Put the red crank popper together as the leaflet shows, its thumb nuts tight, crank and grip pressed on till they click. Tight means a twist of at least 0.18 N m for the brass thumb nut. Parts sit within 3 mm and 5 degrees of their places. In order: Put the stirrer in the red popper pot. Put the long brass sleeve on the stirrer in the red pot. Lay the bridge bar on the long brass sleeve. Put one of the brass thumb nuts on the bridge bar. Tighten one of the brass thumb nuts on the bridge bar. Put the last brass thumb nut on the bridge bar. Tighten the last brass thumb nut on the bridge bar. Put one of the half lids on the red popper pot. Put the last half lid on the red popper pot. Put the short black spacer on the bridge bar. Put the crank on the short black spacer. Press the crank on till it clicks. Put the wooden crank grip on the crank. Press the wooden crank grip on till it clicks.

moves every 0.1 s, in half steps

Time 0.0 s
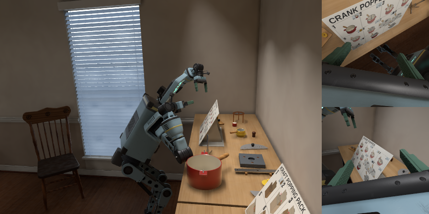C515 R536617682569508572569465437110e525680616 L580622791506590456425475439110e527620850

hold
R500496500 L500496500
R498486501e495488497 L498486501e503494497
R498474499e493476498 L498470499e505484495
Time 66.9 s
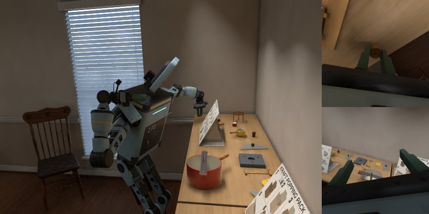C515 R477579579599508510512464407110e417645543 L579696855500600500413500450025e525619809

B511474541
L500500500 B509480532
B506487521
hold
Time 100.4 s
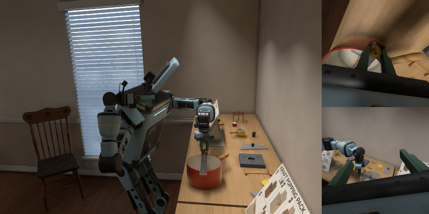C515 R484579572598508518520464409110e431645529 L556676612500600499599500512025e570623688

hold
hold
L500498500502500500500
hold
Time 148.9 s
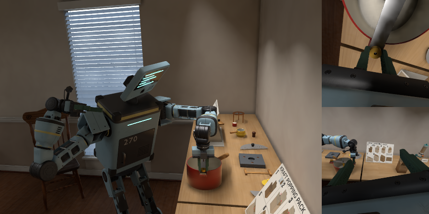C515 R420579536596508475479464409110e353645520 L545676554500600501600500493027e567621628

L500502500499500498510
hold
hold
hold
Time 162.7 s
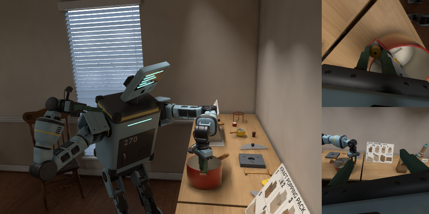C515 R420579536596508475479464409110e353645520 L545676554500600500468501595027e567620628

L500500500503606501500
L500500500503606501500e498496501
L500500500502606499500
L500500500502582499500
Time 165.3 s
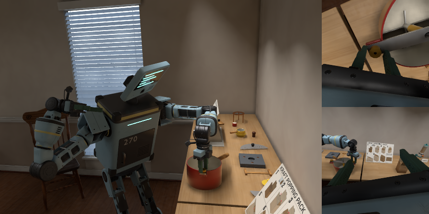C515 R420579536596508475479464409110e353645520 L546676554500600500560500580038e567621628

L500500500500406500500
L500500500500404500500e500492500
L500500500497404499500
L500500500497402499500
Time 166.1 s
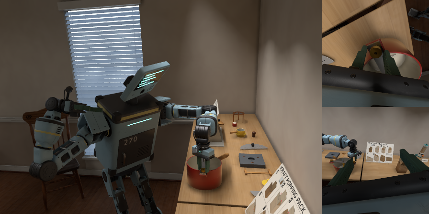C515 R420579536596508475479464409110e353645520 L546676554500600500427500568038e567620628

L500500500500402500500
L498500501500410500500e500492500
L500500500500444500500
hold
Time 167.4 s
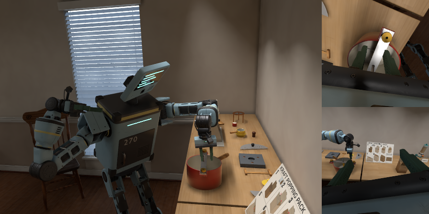C515 R420579536596508475479464409110e353645520 L553665562507600498400507504038e571613637

L552506557496466487500
L552506557496466487500
L550506558496466487500
L549506556496468487500
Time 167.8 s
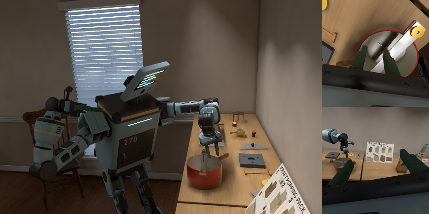C515 R420579536596508475479464409110e353645520 L563666573517599498403516481038e575614650

L550506558496466487500e508496554
L550506558496466487500
L550506558496466487500
L550508558496466487500
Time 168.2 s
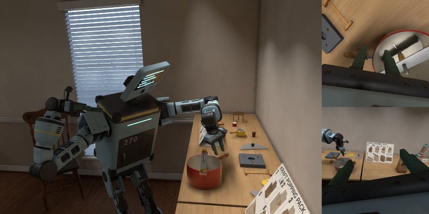C515 R420579536596508475479464409110e353645520 L576667587528596500415525454038e577614663

L550506558496466487500
L548506559496466487500
L548506559496466487500
L548506559498466486500
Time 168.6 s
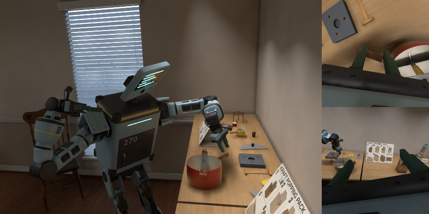C515 R420579536596508475479464409110e353645520 L587669600537593505433531433038e577616674

L549504561498466486500e496502542
L548504559496468487500e494500543
L548502559496468487500
L548502559496466487500
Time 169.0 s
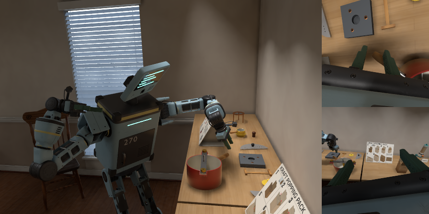C515 R420579536596508475479464409110e353645520 L596669612544589512452534419038e576617683

L549504561496466487500
L549502561496466487500
L547500560496466487500
L547500560495466485503
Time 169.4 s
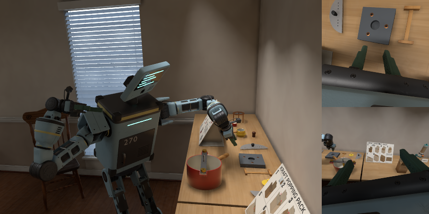C515 R420579536596508475479464409110e353645520 L609670626549584522482534408038e574619691

L547500560495466485500
L547500560496466487500
L547500560498466486500
L547500560498466486500
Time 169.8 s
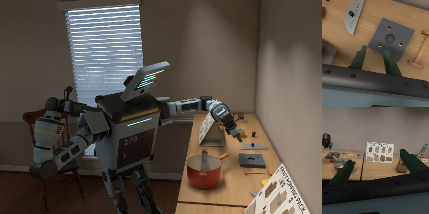C515 R420579536596508475479464409110e353645520 L619670640551580533511532406041e572621696

L547498560496468487500
L547498560496468487500e495496513
L545498561496466487503
L544498559495466485500
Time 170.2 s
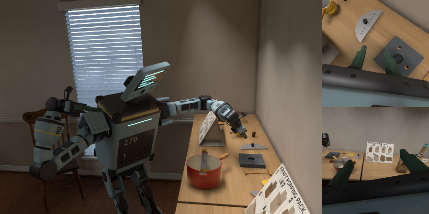C515 R420579536596508475479464409110e353645520 L630670653549576543537526411043e571621699

L544498559496466487500
L545500561496466487500
L544500559496468487500
L544498559496468487500
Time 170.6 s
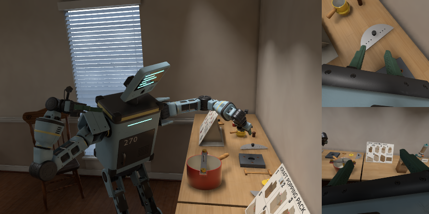C515 R420579536596508475479464409110e353645520 L640669666544573552561518423044e571622700

L544498559495466485500
L544500559497466484503
L543498557498466486500
L543502557496468487500
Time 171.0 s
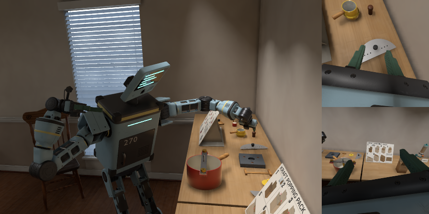C515 R420579536596508475479464409110e353645520 L650669679537570561581508442047e572623697

L540526552496472487500
L533554542497476488500
L519578522499486494500e508518467
L507590505499496498500
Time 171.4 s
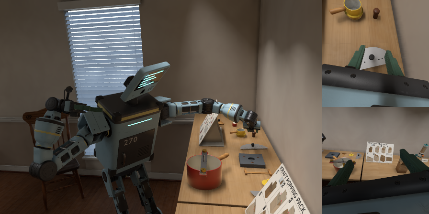C515 R420579536596508475479464409110e353645520 L657680688531569565590500457047e574626690

L500582500
L500566500
L500534500
L499510498
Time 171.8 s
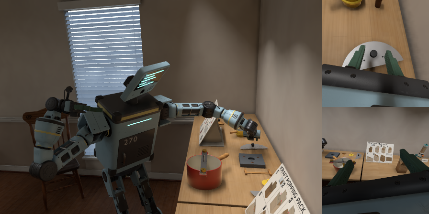C515 R420579536596508475479464409110e353645520 L657694688531569565590500457047e575631686

hold
L500500500500500500500
L500500500
L500504500
L504518509
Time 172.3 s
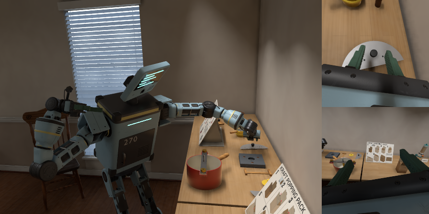C515 R420579536596508475479464409110e353645520 L657694688531569565590500457047e575631686

L509532518500502500500
L510534515
L505532506
L503530501
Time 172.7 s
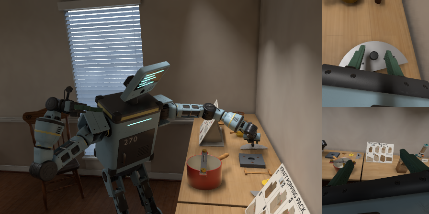C515 R420579536596508475479464409110e353645520 L658701691532569565590500456047e575634684

L500528500
L500518500
hold
hold
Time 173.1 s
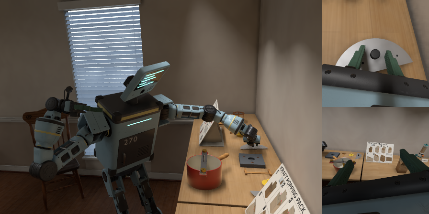C515 R420579536596508475479464409110e353645520 L658705691532569565590500456047e575636682

hold
L500500500500500500460
L500500500500500500460
L500500500500500500460
L500500500500500500469
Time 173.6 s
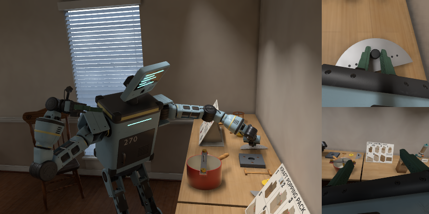C515 R420579536596508475479464409110e353645520 L658705691532569565590500456021e575636682

hold
hold
L500490500
L500472500
L498460501
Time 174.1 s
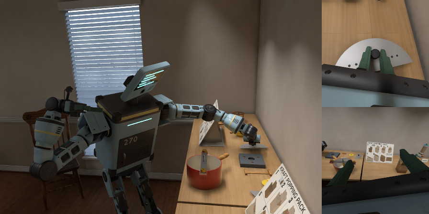C515 R420579536596508475479464409110e353645520 L658702691532569565590500456021e575635684

L497460499
L500472500
L500488500
hold
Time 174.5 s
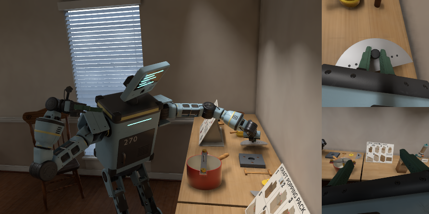C515 R420579536596508475479464409110e353645520 L658696691532569565590500456021e575632686

hold
hold
L500466500
L500430500
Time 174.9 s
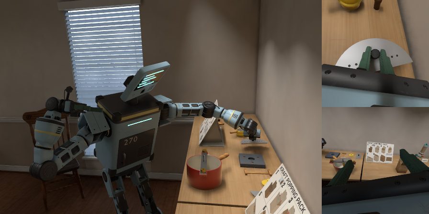C515 R420579536596508475479464409110e353645520 L658691691532569565590500456021e575631687

L497408499
L493402495500502500500
L485400483502508499500
L474408468502514499500
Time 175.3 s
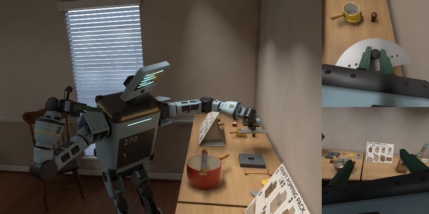C515 R420579536596508475479464409110e353645520 L656670688535569563588500452021e573624695

L460424450500522500500
L449444436500528500500
L441468424501534502500
L437486420501536502500
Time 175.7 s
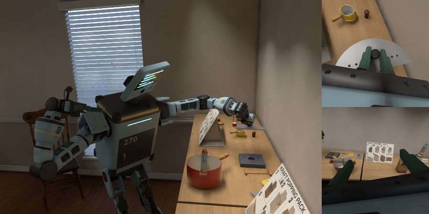C515 R420579536596508475479464409110e353645520 L644659674548569554574500433021e570622703

L435496416500536500500
L434502414500536500500e495494513
L434504414501536502500
L434502414500536500500
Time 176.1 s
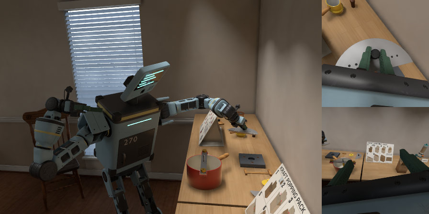C515 R420579536596508475479464409110e353645520 L629659655561569539554500416021e568621706

L431504413500538500500
L432504415499538503500
L433502412499536503500
L433502412500536500500
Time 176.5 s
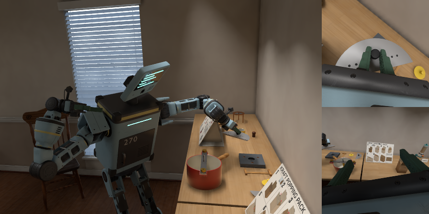C515 R420579536596508475479464409110e353645520 L614659637570569520528499404021e569621704

L431502413500538500500e513490472
L430502414500538500500e514484464
L430500414500536500500e517488456
L430502414501536502500
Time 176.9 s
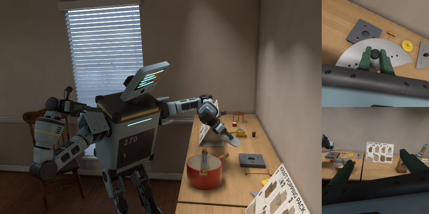C515 R420579536596508475479464409110e353645520 L598659618572569500500500400021e573618695

L431500413500536500500
L432498415500536500500
L430500414500538500500e512486443
L428500415500538500500
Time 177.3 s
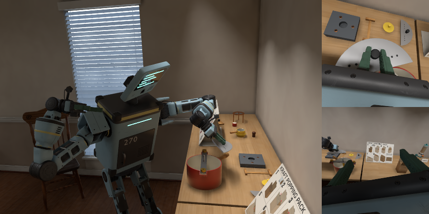C515 R420579536596508475479464409110e353645520 L583659599570569480472500404021e576617682

L428500415500536500500
L429504417500536500500
L437512426498532501500e503496441
L450526442500526500500
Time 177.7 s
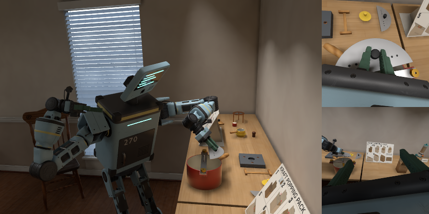C515 R420579536596508475479464409110e353645520 L568661582562569463449499414021e577615668

L471542467500516500500
L490550489
L500534500
L501512502
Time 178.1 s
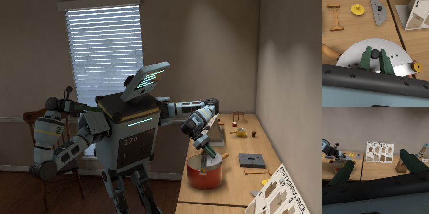C515 R420579536596508475479464409110e353645520 L566669580560569460445499416021e577619663

hold
hold
L502506499
L502514499
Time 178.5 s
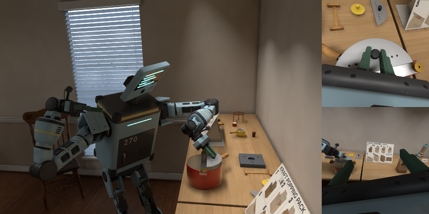C515 R420579536596508475479464409110e353645520 L566670580560569460445499416021e577620664

L500514500
L500512500
L500514500
L500518500
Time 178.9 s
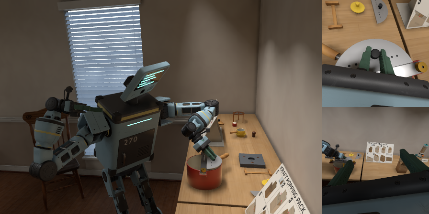C515 R420579536596508475479464409110e353645520 L566673580560569460445499416021e577622663

L500520500
L500518500e501502497
L500510500
L498506501
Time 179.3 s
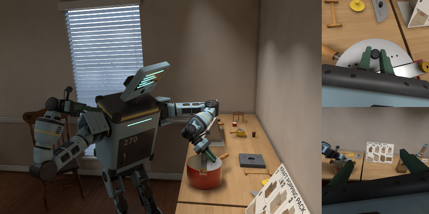C515 R420579536596508475479464409110e353645520 L566676580561568460445499416021e577622663

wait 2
L498504501
L500502500501500502527
hold
L500500500
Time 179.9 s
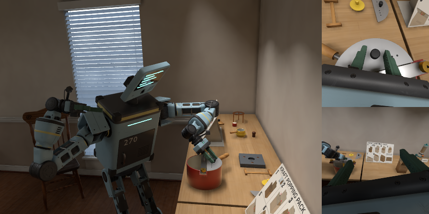C515 R420579536596508475479464409110e353645520 L566676580560569460445499416047e577622663

hold
hold
hold
L493472503
L493446508
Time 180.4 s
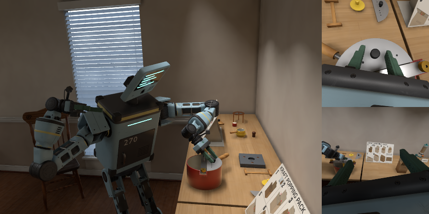C515 R420579536596508475479464409110e353645520 L565674580560569460445499416048e577622663

L521444506500492500500
L555460498500484500500
L581480492499480498500e497488504
L592500489501478497500e499494498
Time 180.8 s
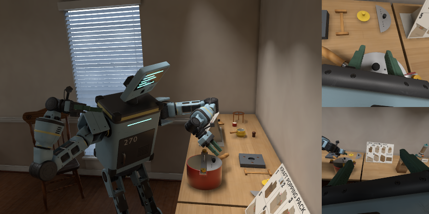C515 R420579536596508475479464409110e353645520 L575665580564569466454499411048e577618665

L596508487501476497500e500502491
L593510486499476498500e500508487
L593510486498478496500e499506480
L593510486498478496500
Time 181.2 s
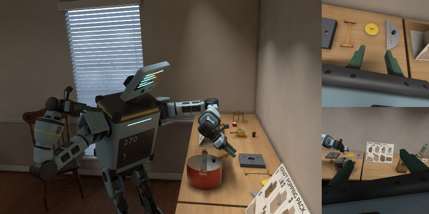C515 R420579536596508475479464409110e353645520 L596667576571567478470500404048e577618662

L594510488499478498500
L593508486499478498500
L593510486499478498500
L589510486499478498500
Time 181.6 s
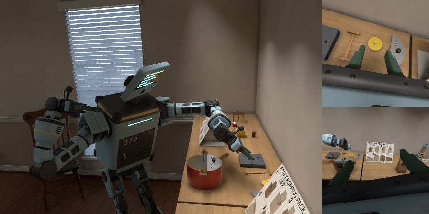C515 R420579536596508475479464409110e353645520 L617669574574567491487500401048e576620655

L576508488498480496500
L560504491500486496500
L533504495501492497500
hold
